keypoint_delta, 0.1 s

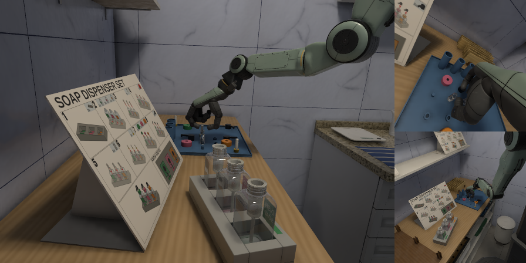R 33 284 992, 0 100 -1, -94 0 33, 14, tips 22 33 129, 23 80 130, 8 52 90, -13 48 80. Base. Camera 341, 1 28 96, 100 -4 0

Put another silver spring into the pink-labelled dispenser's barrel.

R501507498503501501494501505t500500500i500500500m500500500r500500499 B500500500
